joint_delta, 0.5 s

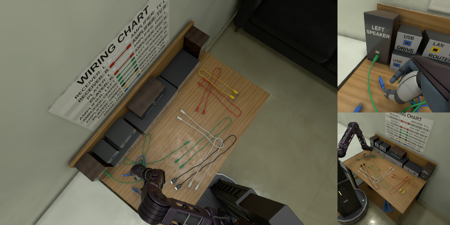R joints 144 42 118 126 -33 -51 -116, 267 -534 85, 50 7 -87, 13 -99 0, 7, tips 13 25 104, 13 53 106, 5 37 63, -8 34 56, -18 33 50. Torso joints 568. Base. Camera 81 -462 1240, -15 -19 -97, -79 62 0

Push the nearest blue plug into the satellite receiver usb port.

R432462586515763542520500t500500501i500500500m500500500r500500500l500501499 B500500500
